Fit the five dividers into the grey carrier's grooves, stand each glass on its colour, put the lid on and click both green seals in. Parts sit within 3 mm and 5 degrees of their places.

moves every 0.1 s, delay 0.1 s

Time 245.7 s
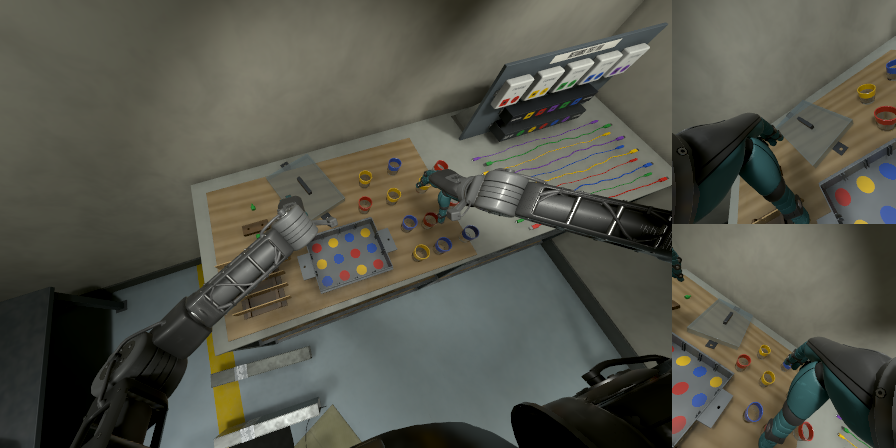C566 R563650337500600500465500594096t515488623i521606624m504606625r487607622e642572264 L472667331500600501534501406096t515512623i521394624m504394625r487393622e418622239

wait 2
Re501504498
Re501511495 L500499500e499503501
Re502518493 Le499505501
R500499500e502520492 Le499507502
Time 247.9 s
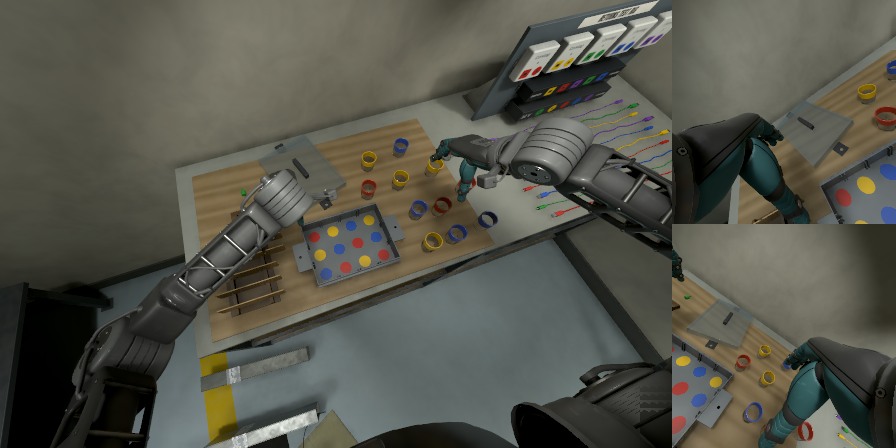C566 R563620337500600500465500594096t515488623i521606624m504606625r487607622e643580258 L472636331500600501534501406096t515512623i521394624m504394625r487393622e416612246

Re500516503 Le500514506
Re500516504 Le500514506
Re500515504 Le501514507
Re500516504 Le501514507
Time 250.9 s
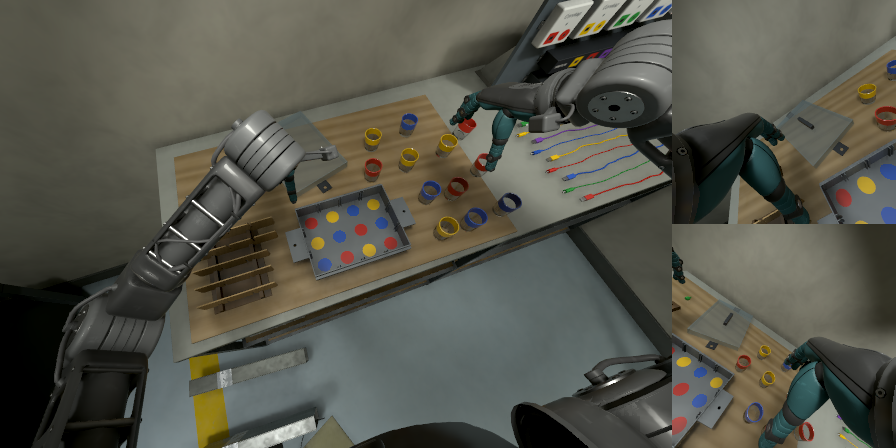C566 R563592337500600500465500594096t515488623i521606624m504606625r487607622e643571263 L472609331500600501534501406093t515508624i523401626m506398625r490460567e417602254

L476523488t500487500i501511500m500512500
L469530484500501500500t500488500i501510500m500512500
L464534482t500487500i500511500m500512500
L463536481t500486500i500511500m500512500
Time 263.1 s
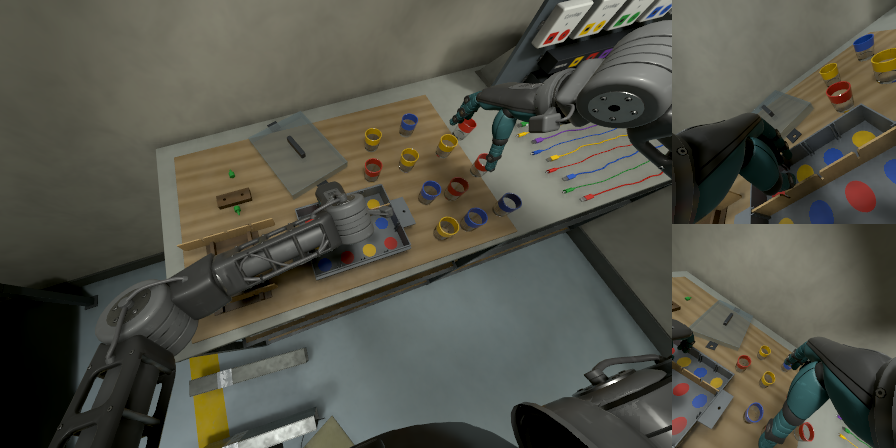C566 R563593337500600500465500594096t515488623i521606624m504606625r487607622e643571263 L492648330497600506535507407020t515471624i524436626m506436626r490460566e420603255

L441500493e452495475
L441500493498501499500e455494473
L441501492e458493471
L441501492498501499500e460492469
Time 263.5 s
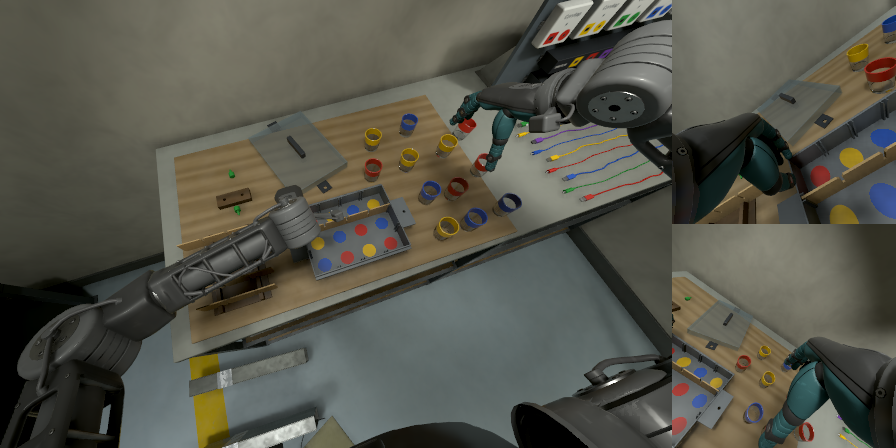C566 R563592337500600500465500594096t515488623i521606624m504606625r487607622e643571263 L469648327498600504534504406020t515471624i524436626m506436626r490460566e402601244

L441500492498500499500e463490468
L441500492498500499500
L442500493498501500500
L443500493498501500500
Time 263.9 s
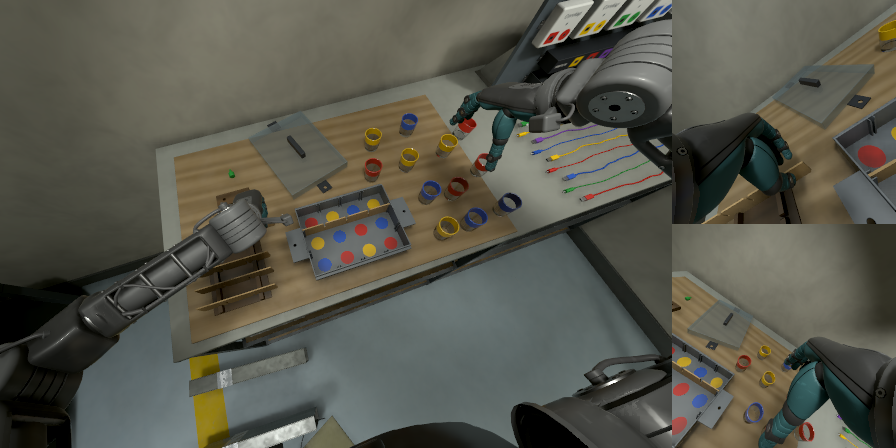C566 R563592337500600500465500594096t515488623i521606624m504606625r487607622e643571263 L445648324500600502534502406020t515471624i524436626m506436626r490460566e388597231

L452503494
L466507495499500499500
L483509497
L494505500
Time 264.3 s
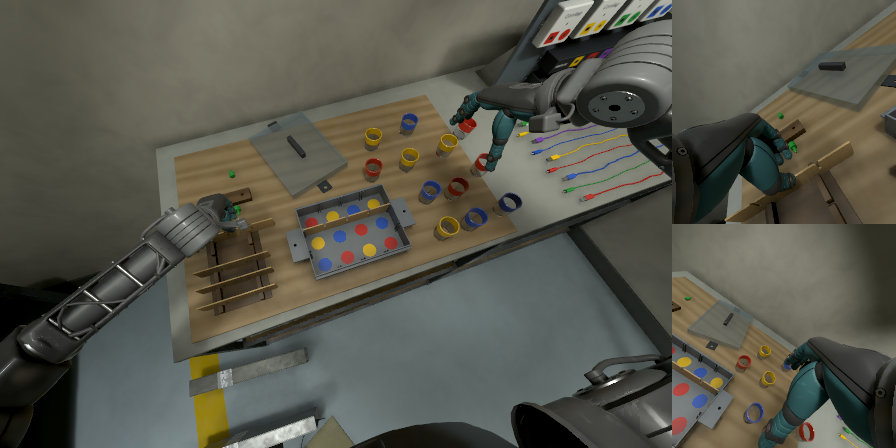C566 R563592337500600500465500594096t515488623i521606624m504606625r487607622e643571263 L428650321500600500533500406020t515471624i524436626m506436626r490460566e382595222

hold
hold
hold
L501510499t500494500i500506500m501506500e500499501
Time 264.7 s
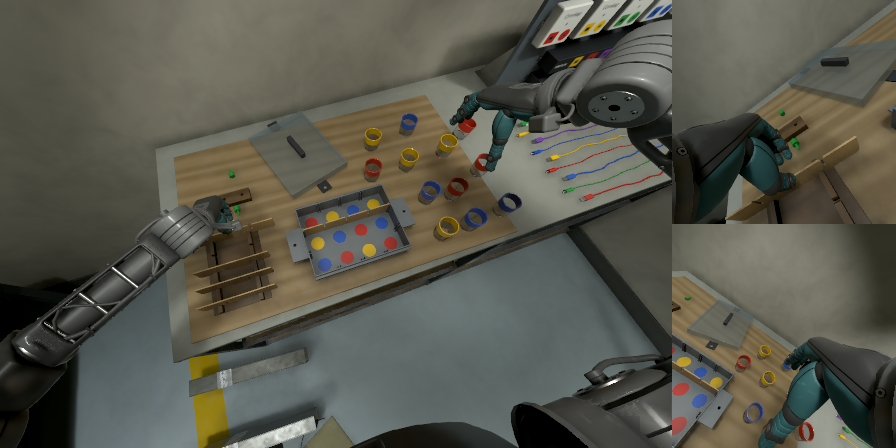C566 R563592337500600500465500594096t515488623i521606624m504606625r487607622e643571263 L427651321500600500533500406020t515471624i524436626m506436626r490460566e382595222

L501519498e501503500
L501524498t500495500i500507499m500506499
L501521499t500495500i500507499m500507499
L501513500t500495500
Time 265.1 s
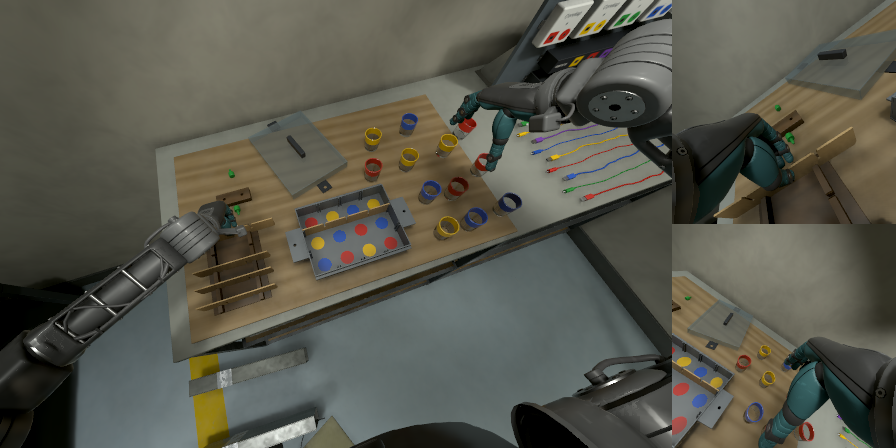C566 R563592337500600500465500594096t515488623i521606624m504606625r487607622e643571263 L427657321500600500533500406007t515465624i524443625m506442625r490460566e383596222

L501505500500501500500t500495500i500504500m500505500
L500500500t500498500i500503500m500502500
Lt501494498i499502499m499502499r500500499
Lt502488495i498504498m499505497r500500497
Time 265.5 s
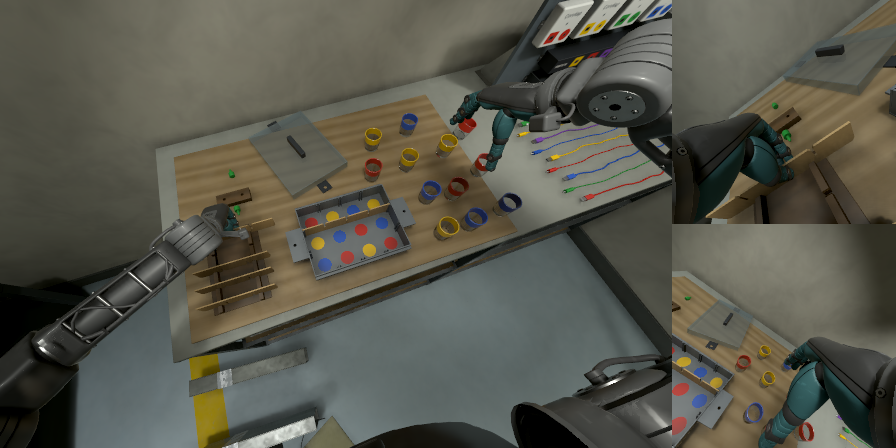C566 R563592337500600500465500594096t515488623i521606624m504606625r487607622e643571263 L428659321500600500532500405000t515462625i524447625m506447626r490460566e383598222

Lt502484493i498506497m499506496
Lt502485494r500500497
Li499507498m500507497r500500497
Li499507497
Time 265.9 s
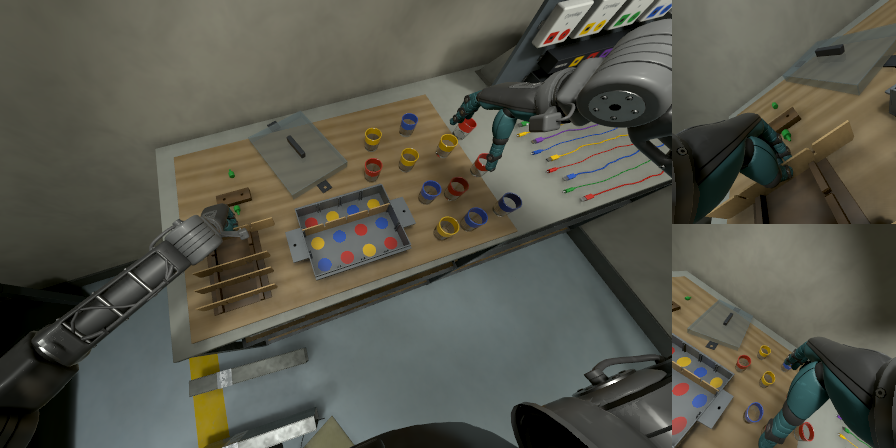C566 R563592337500600500465500594096t515488623i521606624m504606625r487607622e643571263 L428660321500600500532500405000t515460624i523447625m506447625r490460562e383598222

L500493500r500499497
L500481500
L505468500
L513458500t501486495r500499497
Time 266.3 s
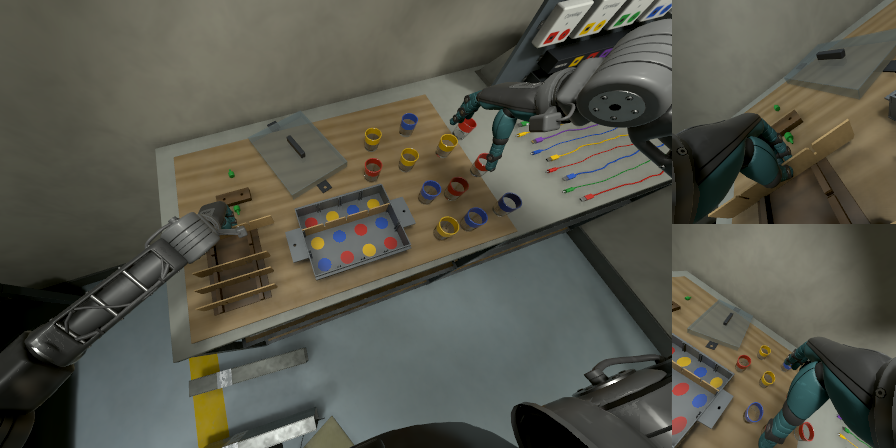C566 R563592337500600500465500594096t515488623i521606624m504606625r487607622e643571263 L428655321500600500532500405000t515460624i524447625m507447625r490459559e383597222

L528463499
L544477499e512498523
L556493497500500500500e520505529
L559499497501500501500e525509531
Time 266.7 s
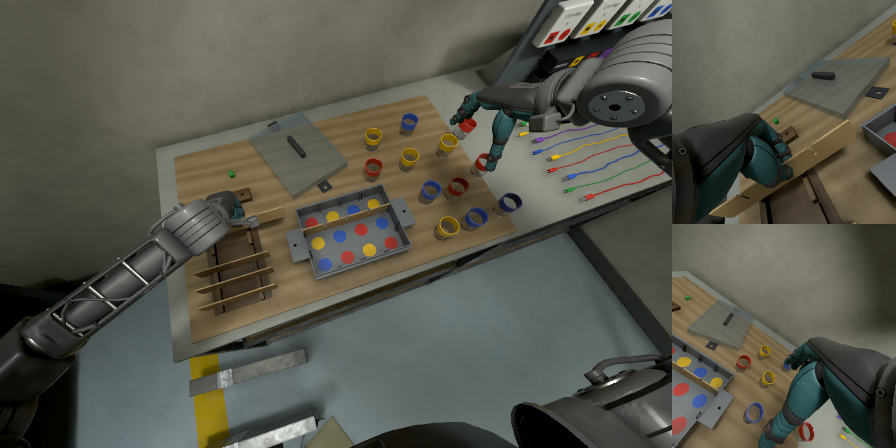C566 R563592337500600500466500594096t515488623i521606624m504606625r487607622e643571263 L440643320500600500532500405000t515460624i524447625m507447625r490458556e385594227

L558501497e529512531
L558500497e532511531
L558500497501500500500e534509530
L558500498
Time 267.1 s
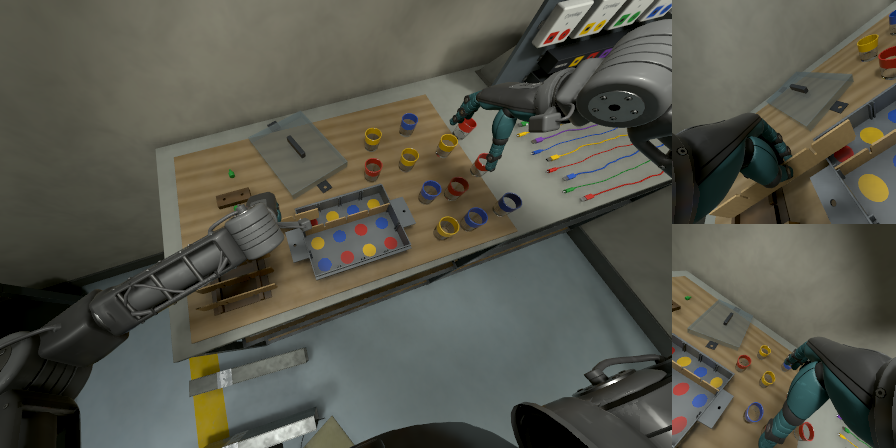C566 R563592337500600500466500594096t515488623i521606624m504606625r487607622e643571263 L467643319499600501532501405000t515460624i524447625m507447625r490458556e399599242

L558500497501500500500m499508496r500499499
L559500497501500500500
L559500497e545505525
L558500497501500500500e547503523
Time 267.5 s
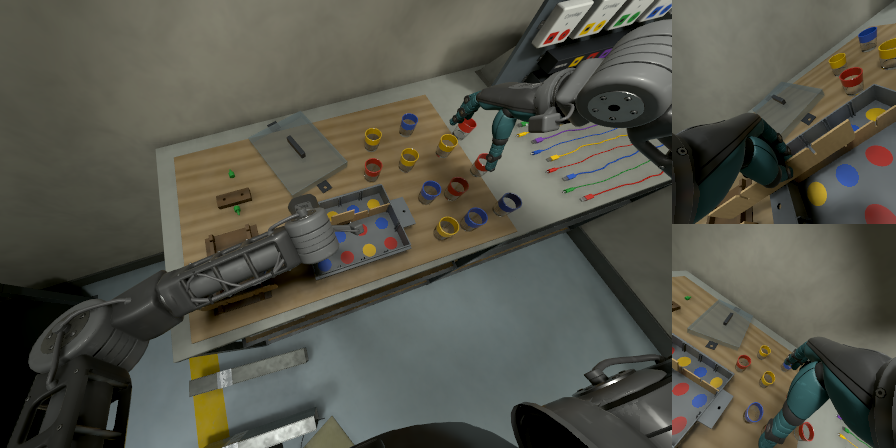C566 R563592337500600500466500594096t515488623i521606624m504606625r487607622e643571263 L490643318499600502532503405000t515460624i524447625m507447625r490457555e416603253

L557499498e547501520
L555500498501500500500
L546502498
L532505498501500500500
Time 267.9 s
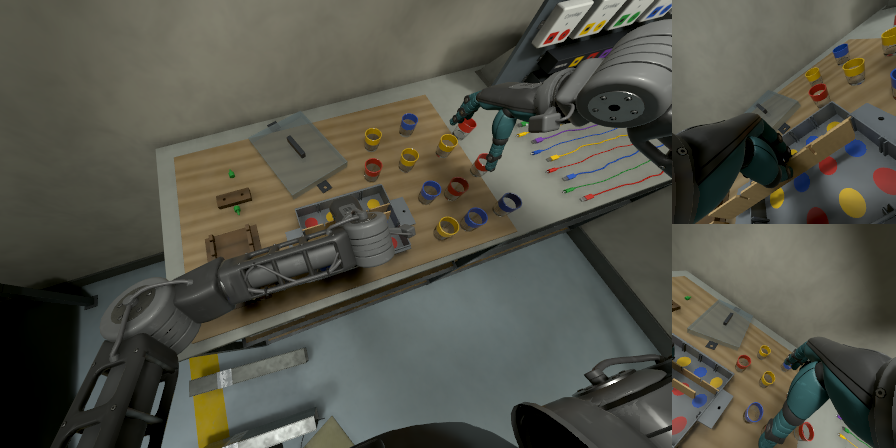C566 R563592337500600500466500594096t515488623i521606624m504606625r487607622e643571263 L510643317499600503532504405000t515460624i524447625m507447625r490457555e430603259

L516506499
L506504499
hold
hold
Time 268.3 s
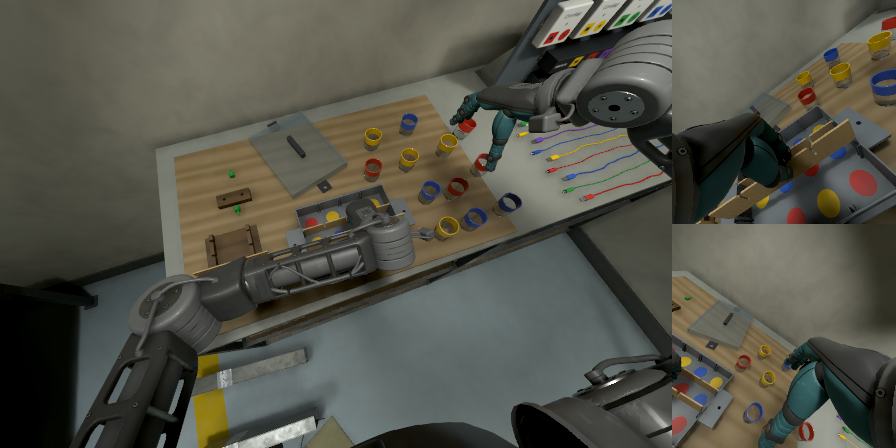C566 R563592337500600500465500594096t515488623i521606624m504606625r487607622e643571263 L516645317499600504532504406000t515460624i524447625m507447625r490457555e438604260

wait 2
L500501500
L501503498501499500500
L501505498502499499500
L501506498
L500506500
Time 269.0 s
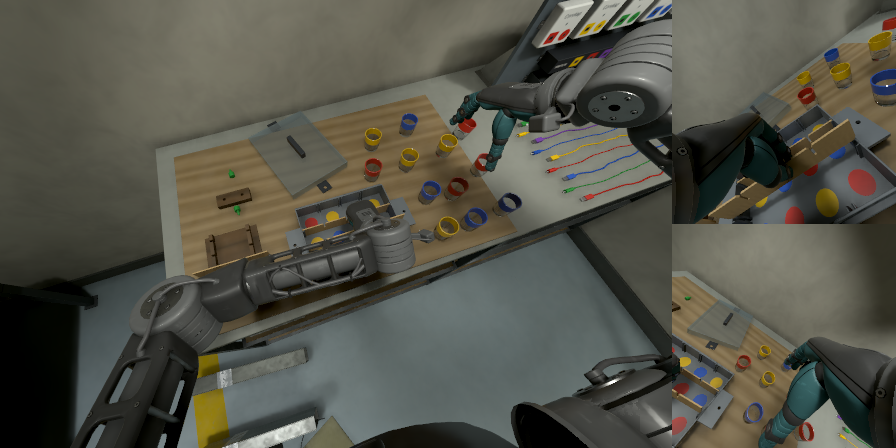C566 R563592337500600500465500594096t515488623i521606624m504606625r487607622e643571263 L516646316499600506533506406000t515460624i524447625m507447625r490457555e438605259

L500506500
L500506500
L499506500
L498504500500500501500
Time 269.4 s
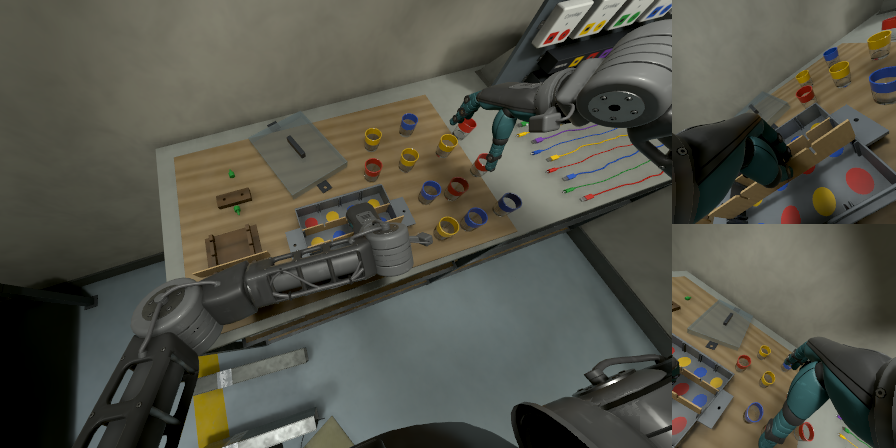C566 R563592337500600500465500594096t515488623i521606624m504606625r487607622e643571263 L516649316500600506533506406000t515460624i524447625m507447625r490457555e438606259

L499503500
L500504500499500502500
L501506500499500503500
L502506500499500503500
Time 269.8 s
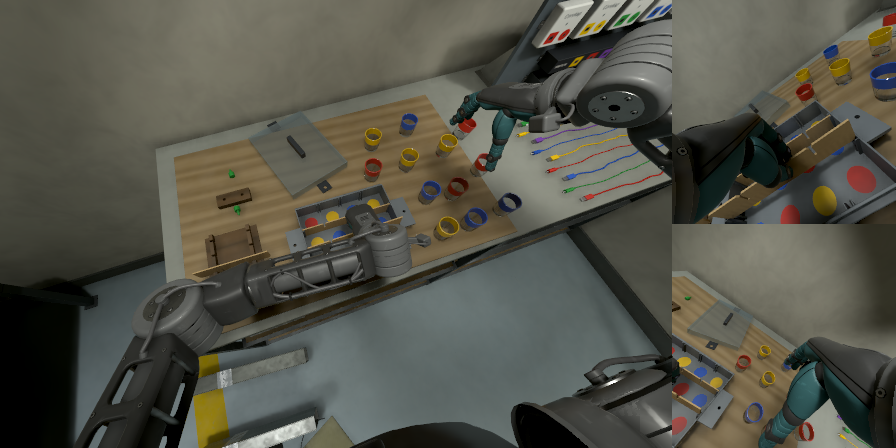C566 R563592337500600500465500594096t515488623i521606624m504606625r487607622e643571263 L516650316498600506533506406000t515460624i524447625m507447625r490457555e438606259

L502506500
L502506500499500501500
L501506500
L500506500
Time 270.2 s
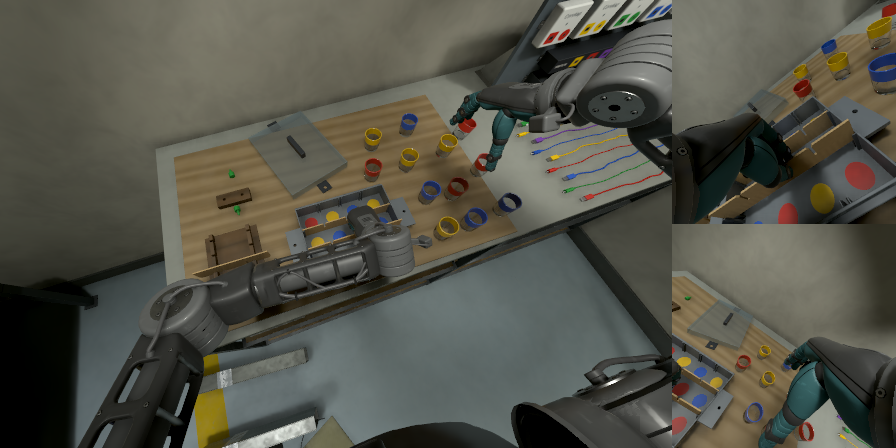C566 R563592337500600500465500594096t515488623i521606624m504606625r487607622e643571263 L516653316495600504533506406000t515460624i524447625m507447625r490457555e441607259

L499506500e500499501
L500507500
L500506501
L501506500
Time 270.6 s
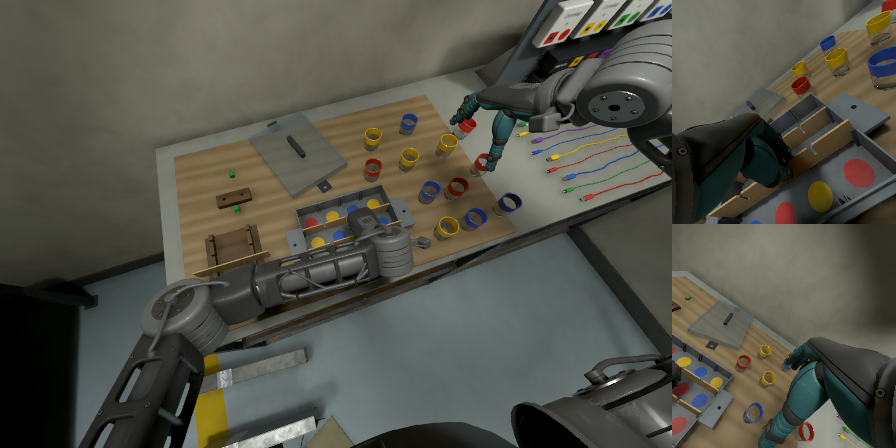C566 R563592337500600500465500594096t515488623i521606624m504606625r487607622e643571263 L516655317495600504533506406000t515460624i524447625m507447625r490457555e441607259

L500506500t501486495i498506498m499509495
L500506500
L500506500
L500506500
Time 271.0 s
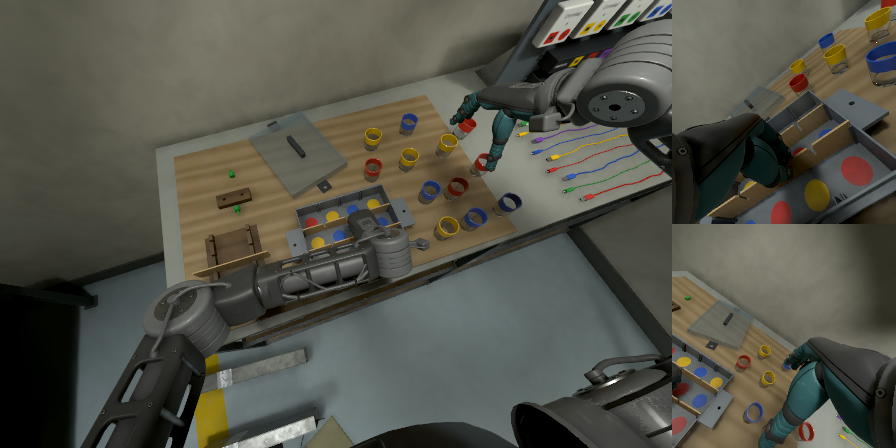C566 R563592337500600500465500594096t515488623i521606624m504606625r487607622e643571263 L516658317495600504533506406000t515461624i523447625m507447625r490457555e441608258

L500506500
L500506500
L500506500
hold
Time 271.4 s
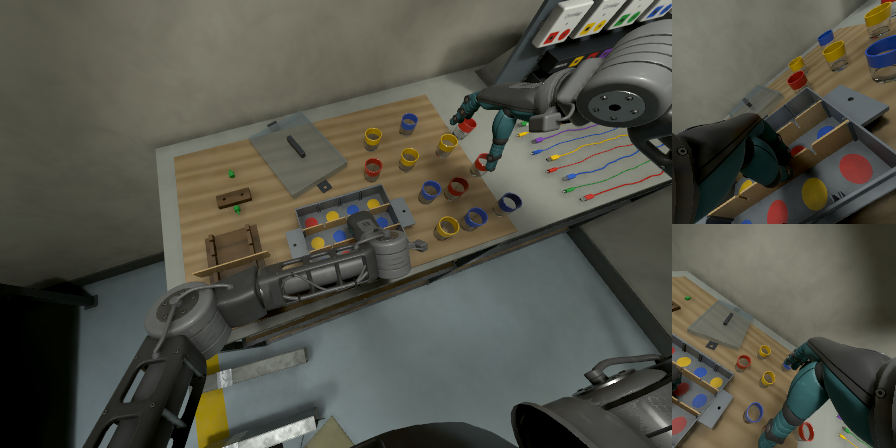C566 R563592337500600500465500594096t515488623i521606624m504606625r487607622e643571263 L516660317495600504533506406000t515461624i523447625m507448625r490457555e441609258

hold
L500500499
hold
hold
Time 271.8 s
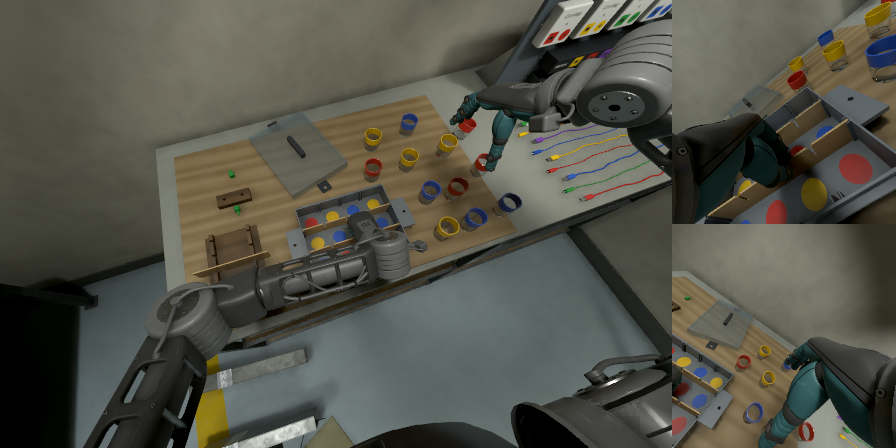C566 R563592337500600500465500594096t515488623i521606624m504606625r487607622e643571263 L516660317495600504533506406000t515461624i523448625m507448625r490457555e441609258

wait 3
L500500500t501493498i500503499m499504498
Lt500501500i500501500m500501500
Lt500502500i500498500m500498500
Lt500504500i500496500m500496500
L500500499t500506500i500493500m500492500r500501503
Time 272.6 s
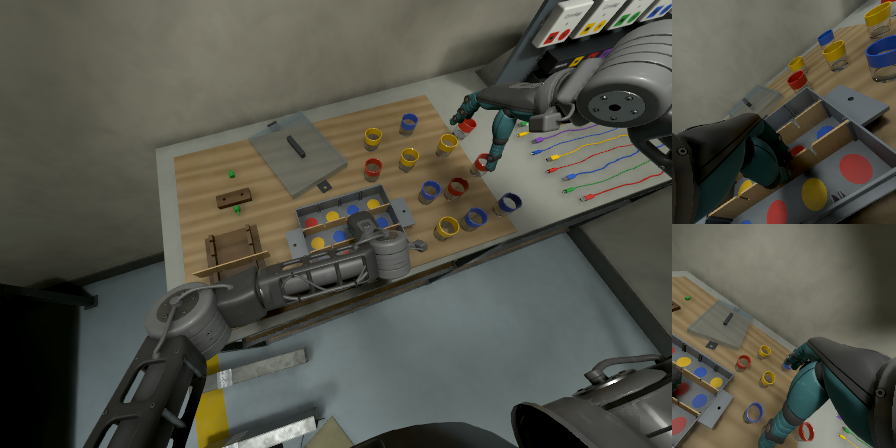C566 R563592337500600500465500594096t515488623i521606624m504606625r487607622e643571263 L516660317495600504533506406002t515463624i523446625m507446625r490457555e441609258

Lt500505500i500493500r500501505
Lt500502500i500496500r500501505
Lm499499500r500501505
Ri501500500r500492501 Lr500501505
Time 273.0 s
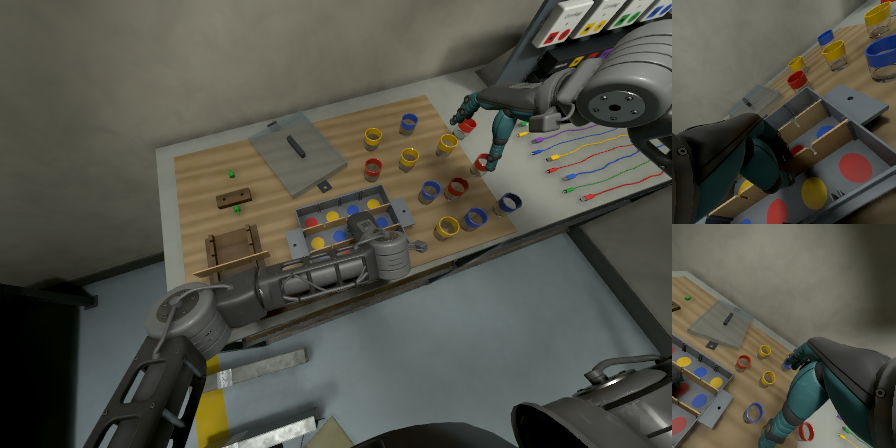C566 R563592337500600500465500594096t515488623i521606624m504606625r487607622e643571263 L516660316495600504533506406014t515468624i523439625m507439625r490458560e441609258

Ri502500500m501500500r500462496 Lr500501504
Rm502500500r502438471 Lr500501503
Ri502500500m502500500r503448450
Rr503475455
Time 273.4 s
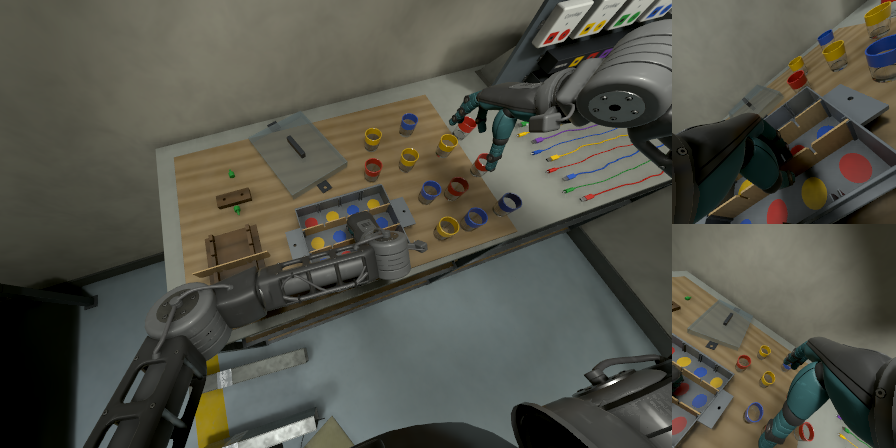C566 R563592337500600500465500594096t515488623i523605624m506606625r489544593e643571263 L516660316495600504533506406013t515468624i523439625m506439625r490460566e441609258

Rr501496475
Rr500500491
Rr500501496
hold
